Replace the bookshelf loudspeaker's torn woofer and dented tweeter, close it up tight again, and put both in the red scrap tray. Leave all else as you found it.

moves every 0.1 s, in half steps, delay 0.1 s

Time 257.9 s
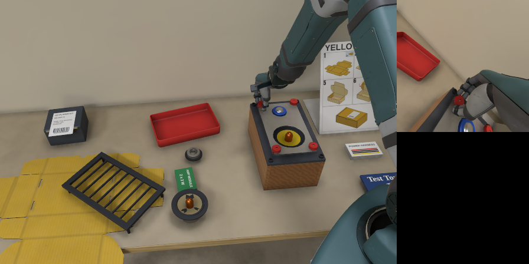C543 R547675464500600500483500599027t515526625i524568625m506568625e564550386

R500498500
R500484500
R500470498500496498500
R500466498498480485500
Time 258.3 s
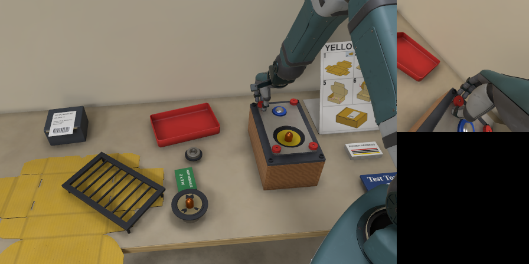C543 R547674464500600500483500599029t515525625i524569625m506569625e564549386

R502468500495458470500t500497500i500504500m500503500
R504478501491432454500
R506488501487412443500m500503500
R504492501485402443500
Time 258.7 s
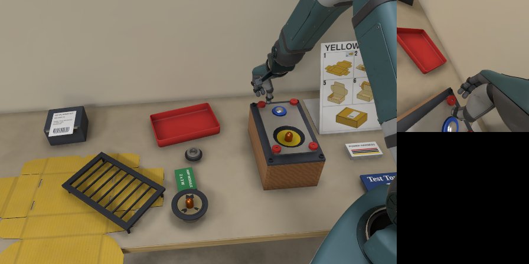C543 R548668464516599499463507593032t515523625i524570625m506570625e564546383

R503494503487398445500t500499500
R503494505486394449500
R503494505484392455500
R499494506483390459500
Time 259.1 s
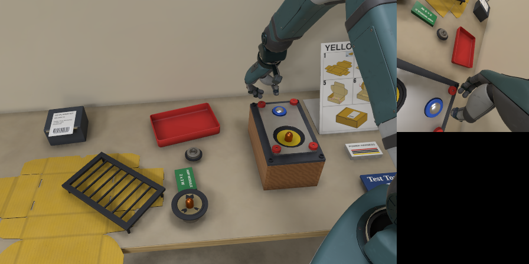C543 R551666465552583519418544536036t515522625i524572625m506572625e561548384

R499496506484388463500
R499498504483388469500
R497498505482388473500
R497500505479388478500
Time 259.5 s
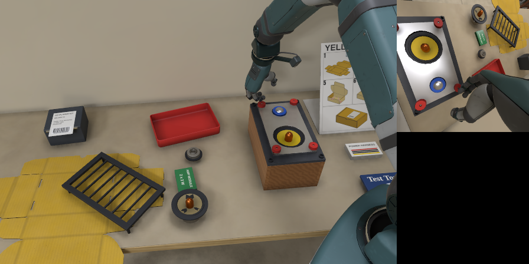C543 R550664467544573552434566463036t515522625i524572625m506572625e559551386

R495502503479392485500
R496506501484414490500
R498510500489442495500
R500508500494470499500
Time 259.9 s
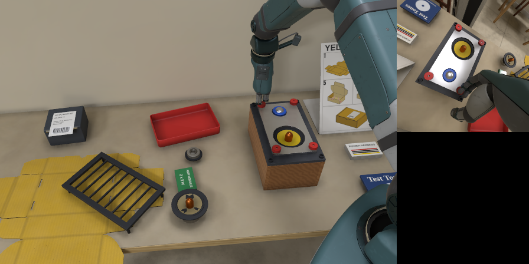C543 R547665468508578562488562423036t515522625i524572625m506572625e559555388

R500504502
hold
hold
hold
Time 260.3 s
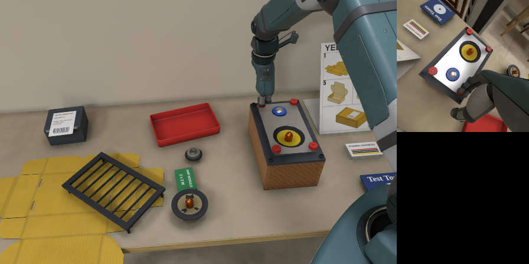C543 R547666468501580560499560420036t515522625i524572625m506572625e559556389

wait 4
R500506498
R500514498500502500500
R500520500
R501520502500508500500
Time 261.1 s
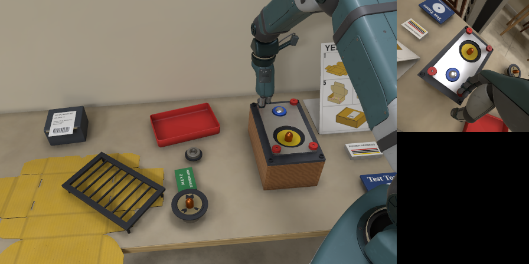C543 R547668468501580560498560420036t515522625i524572625m506572625e559557389

R504514501500548500500
R506510501500594500500
R508510502500618500500i501503501
R508508500500622500500i501504501m500504502
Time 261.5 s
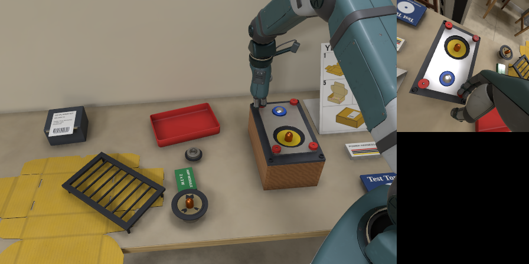C543 R549669467528580553463560429033t515522625i523569625m506570624e558559391

R507508498500622500500i501505501
R507510496500622500500m500505502
R505510495500622500500i502506501
R506510493500622500500
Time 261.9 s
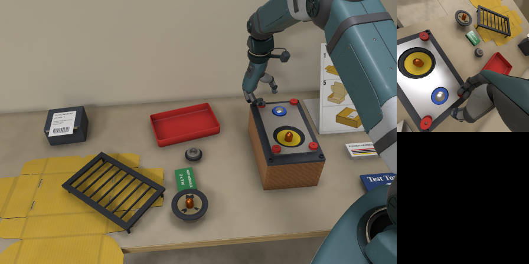C543 R551669465559580512422560484034t515521625i523570625m506570624e558564393

R504510493500622500500i502507501m501506502
R502510492500622500500i501507501
R500510492500622500500i501508501m500507503
R498510493500622500500
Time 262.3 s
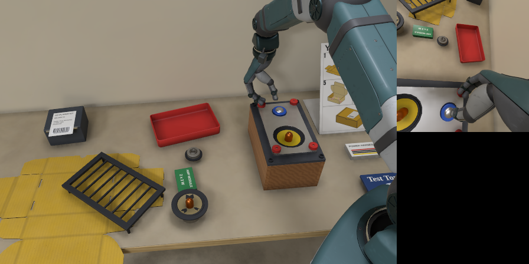C543 R550669462546580462439560552034t515521625i524570625m507570625e560566394

R495510495498622500500i501508501
R495510497498624500500i501509501m500508502
R494510499498622500500
R494510499498622500500m500509502
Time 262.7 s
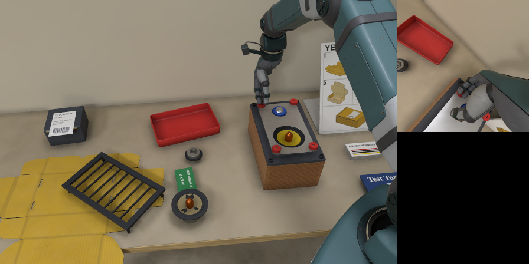C543 R547669460499580440502560580034t515521625i524571625m506570625e563564394

R494510500498622500500i501509501
R493512502498622500500i501510501m500509502
R493512502498622500500m500509502
R495512505498622500500m500510502
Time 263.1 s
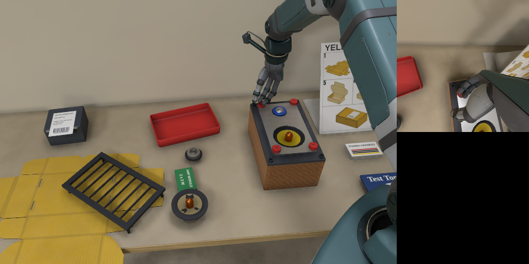C543 R544669462452580464563560549035t515521625i524571625m506571625e564560392

R497512505498622500500
R499512506498622500500i502510502
R500512506498620500500
R500512506498622500500m501510503
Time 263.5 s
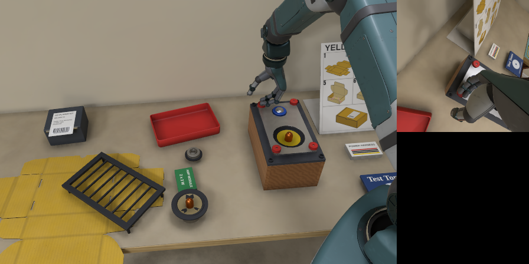C543 R543669464440580508579560490035t515521625i523571625m506572625e563557390

R502512507500622500500i502511501
R502512507500614500500
R503500503500572500500
R502490499500520500500i502510500
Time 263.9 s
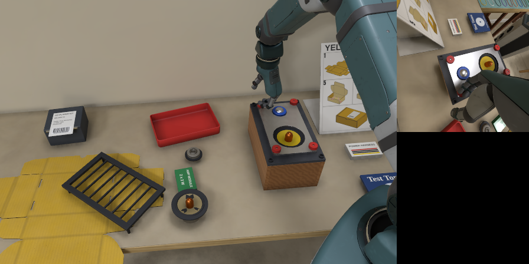C543 R545669467467580551543560433037t515521625i524572626m506573626e561556389

R501490496500456500500m500506501
R500494494500406500500i501504500m500502500
R497498495500384500500i499495500m500495499
R497502497500380500500i498491500m500493498
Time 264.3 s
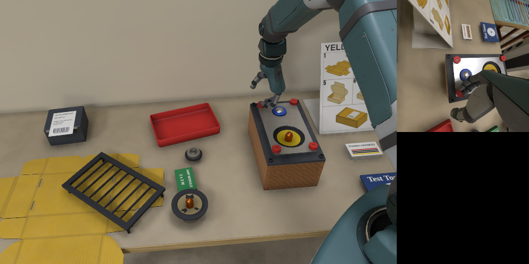C543 R544667466452580537563560451045t515521625i526582626m507580627e562554388

R499502496500378500500i498492499m500493498
R500500494500378500500
R501498494500378500500
R501500494500378500500
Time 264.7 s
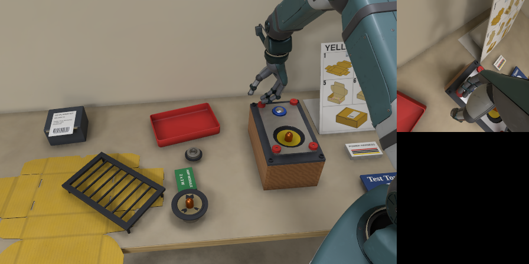C543 R544667463442580486578560519037t515521625i523573625m507573625e564556390

R503500495500380500500
R503500497502380500500
R505500497502380500500
R505500497500380500500
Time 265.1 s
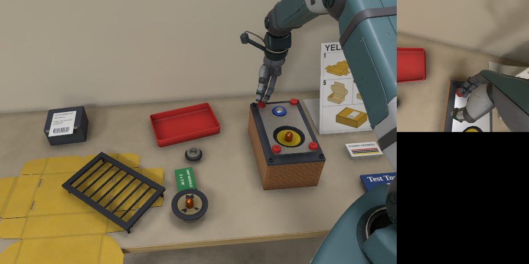C543 R545667461469580449542560568037t515521625i523573625m507572625e564560392

R504500499500378500500
R506500501500380500500
R506500501500380500500
R504500501500388500500
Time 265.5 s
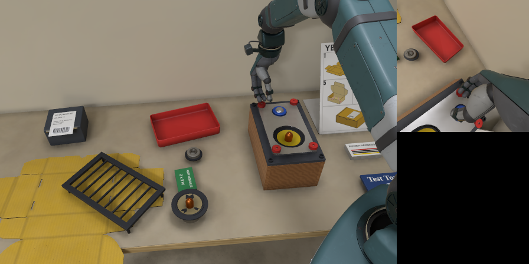C543 R549667461526580446465560572037t515521625i523573625m507572625e562564393

R502500500500428500500
R502500500500474500500
hold
hold
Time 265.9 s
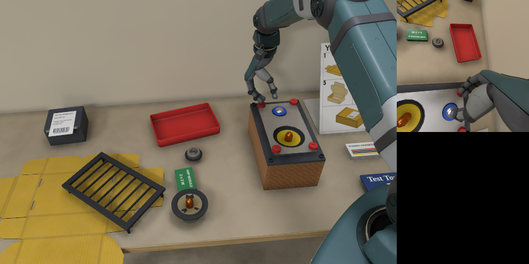C543 R550667461547580462438560551037t515521625i523573625m507572625e561565393

R501500502500450500500
R501500504500400500500
R501500504500382500500
R501500504500380500500
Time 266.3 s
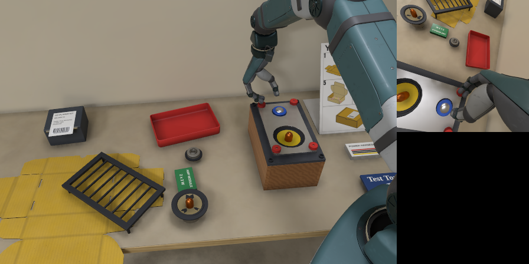C543 R551667463557580481424560526037t515521625i523573625m507572625e560564393

R499500506500380500500
R497500505500380500500
R497500503498380500500
R497500503498380500500
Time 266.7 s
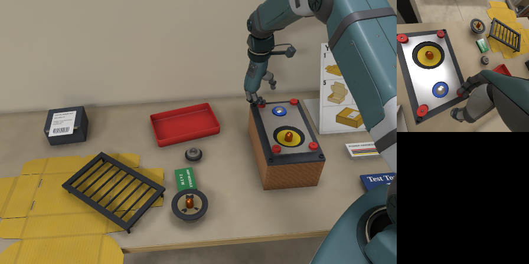C543 R550667466547580538438560450037t515521625i523573625m507572625e558561391

R495502503500380500500
R495506503500388500500
R497514503500428500500
R499520504500482500500
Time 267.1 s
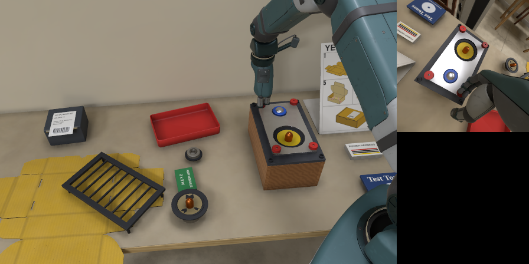C543 R548668468504580560494560420037t515521625i523573625m507572625e559557389

R503516503500546500500
R505510503500594500500i501502501m500502501
R506510501500618500500m500503501
R506510500500624500500
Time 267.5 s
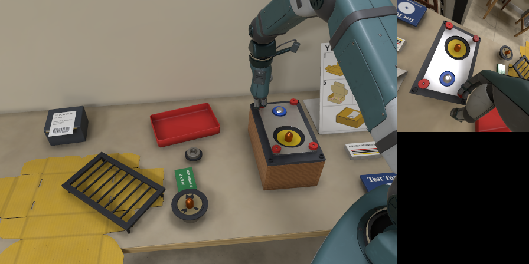C543 R549669467527580553464560429034t515521625i523570625m507570624e558560391

R507508498502624500500i501505501m499505502
R507508496502622500500
R505508495500624500500i501506501m499506502
R503510495500624500500i501506501m500506502
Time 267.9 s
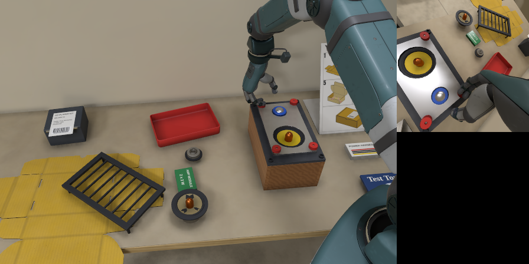C543 R551669465559580513422560484034t515521625i523570625m506570625e558564392

R501510494500624500500
R501510494500624500500i501507501m500506502
R500510494500622500500m500507502
R498510493500624500500
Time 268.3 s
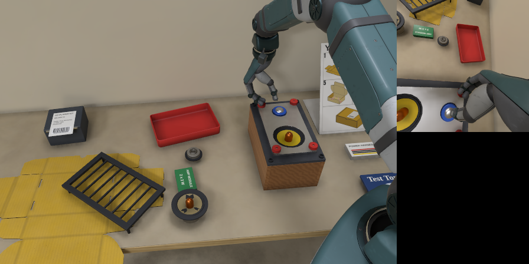C543 R550669461546580462438560551034t515521625i524570625m506571625e560566394

R497510495498624500500i501508501
R495510497498624500500m500507502
R494512499498624500500i501508501
R494510499498624500500i501509501m500508502
